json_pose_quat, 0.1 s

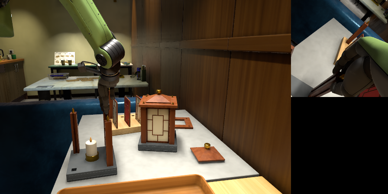R 328 -468 184, 1 -1 -100, 38 93 0, 15, tips 15 30 125, 24 60 125, 6 60 125, -10 43 56. Base. Camera 14 -1107 402, 59 77 -25, 79 -61 0
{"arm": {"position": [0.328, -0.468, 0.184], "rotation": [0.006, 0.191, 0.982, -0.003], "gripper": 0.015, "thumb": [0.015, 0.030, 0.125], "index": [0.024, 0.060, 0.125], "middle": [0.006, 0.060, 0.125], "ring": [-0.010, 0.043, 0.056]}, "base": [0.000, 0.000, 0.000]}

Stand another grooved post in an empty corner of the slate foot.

{"arm": {"position": [0.327, -0.469, 0.182], "rotation": [0.006, 0.192, 0.981, -0.003], "gripper": 0.018, "thumb": [0.015, 0.028, 0.125], "index": [0.024, 0.062, 0.125], "middle": [0.007, 0.062, 0.125]}}
